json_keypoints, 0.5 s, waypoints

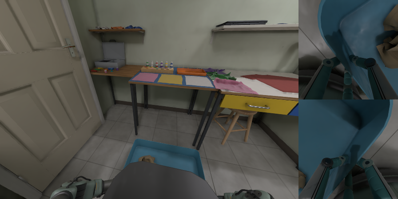R 331 -216 102, 0 -1 -100, -100 -1 0, 1, tips 0 -8 146, 4 6 146, -9 6 144. L 333 216 102, 0 0 -100, 100 0 0, 0, tips 0 10 146, 6 -4 145, -5 -4 146. Base. Head 12 31. Camera 112 20 1071, 84 18 -52, 21 -98 0
{"right": {"points": [331.6, -215.4, 221.6, 341.7, -216.0, 101.6, 320.8, -216.1, 101.7], "thumb": [0.0, -7.6, 146.2], "index": [3.5, 5.9, 145.7], "middle": [-8.9, 6.1, 143.8]}, "left": {"points": [333.0, 216.4, 221.7, 343.2, 216.4, 101.7, 323.2, 216.3, 101.7], "thumb": [0.0, 9.8, 146.5], "index": [5.7, -4.1, 145.0], "middle": [-4.7, -4.3, 145.6]}, "base": [0.0, 0.0, 0.000], "head": [0.208, 0.538]}

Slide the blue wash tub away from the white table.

{"right": {"points": [332.8, -215.3, 222.9, 350.8, -215.3, 102.9, 314.6, -215.5, 102.9], "thumb": [2.0, 18.5, 127.2], "index": [-8.5, -15.1, 131.7], "middle": [-4.8, -10.8, 136.7]}, "left": {"points": [332.7, 216.1, 222.7, 352.1, 216.4, 102.7, 313.2, 216.3, 102.7], "thumb": [0.0, -11.9, 133.1], "index": [-16.9, 10.3, 126.8], "middle": [17.8, 10.7, 126.0]}, "base": [0.1, 18.7, 0.000]}
